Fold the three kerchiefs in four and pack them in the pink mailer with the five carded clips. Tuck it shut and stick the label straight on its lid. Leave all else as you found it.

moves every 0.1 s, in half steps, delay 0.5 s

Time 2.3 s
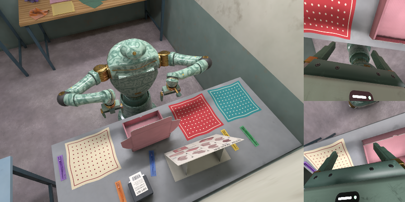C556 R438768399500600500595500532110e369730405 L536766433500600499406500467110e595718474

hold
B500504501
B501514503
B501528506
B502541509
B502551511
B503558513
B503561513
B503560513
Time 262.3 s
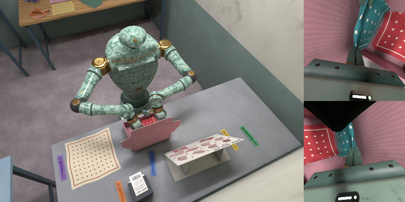C556 R494771362554575461530440426002e393729393 L522772374521580444469560574003e567728449

R488522529515500508500 L488522529517500507500
R486520530515500508500 L489520531517500507500
R487520527517500507500 L488520529517500507500
R487522527517500507500 L490520528517500507500
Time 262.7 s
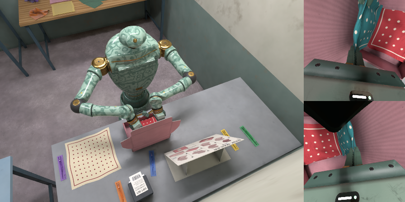C556 R492776367552579468532447421002e393730393 L520776378519585450468553578003e567729449

R489522526515500508500 L490522528516500505500
R489522526513500507500 L490522528514500506500
R489524526514500506500 L490522528514500506500
R489524526514500506500 L490524525513500504500
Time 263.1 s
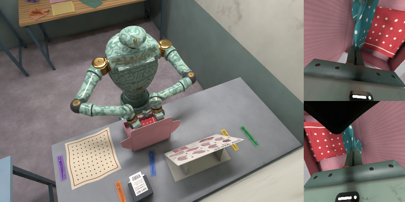C556 R489780373548585477534458416002e392730393 L517781384514591461465542584003e567730449

R489524526514500506500 L490524525513500504500
R488524524513500507500 L490524525514500506500
R488522524513500507500 L490522525514500506500
R490522523513500504500 L490524525513500504500
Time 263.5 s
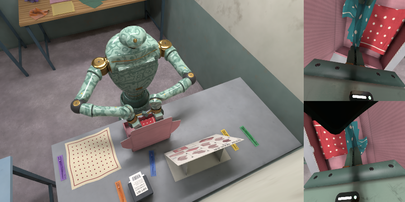C556 R487785378544589487536469412002e392732393 L515785390510595471464531588003e567731449

R490522523513500504500 L492522524512500505500
R490522523512500505500 L491522522512500505500
R490522523510500506500 L491520522512500505500
R490522523510500506500 L491520522511500503500
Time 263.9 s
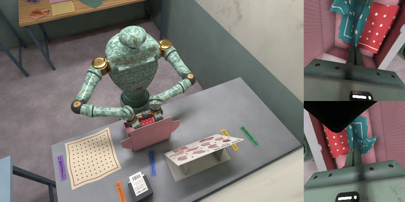C556 R485790383540591495537479409002e392733393 L513791395506598480463521591003e567734449

R489520522512500505500 L491518522511500503500
R490518521512500505500 L491518522512500505500
R491514518509500504500 L492516520511500503500
R493514517506500503500 L496514518508500503500
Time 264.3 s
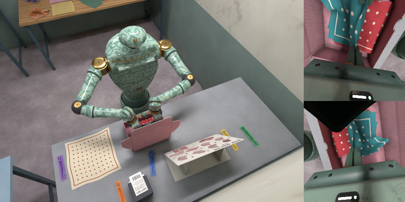C556 R483794387538592503537487408002e392735394 L511795399503599488463513592003e567735450

R494512514505500502500 L497512515505500502500
R495510512505500502500 L496510513
L497506508503500501500
R496502502
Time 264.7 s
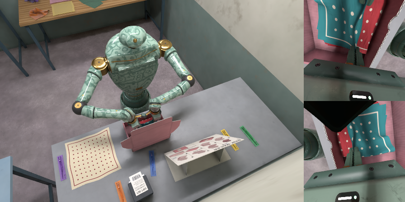C556 R481799392534593510538496407002e392737394 L509799404500600496462503593003e566738450

R498500501
hold
hold
hold
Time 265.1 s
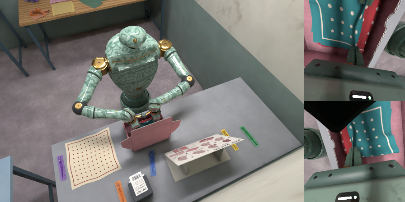C556 R480801395533593514538500407002e392738394 L508801406498600499462500593003e566740450

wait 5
R499496498498500501520 L502498499500500500520
R499494498500500500522 L502494499500500500521
R497486499 L503486501
R497478499500500500500 L503478501
R497466499 L504466503
R495458498e494470497 L505456502
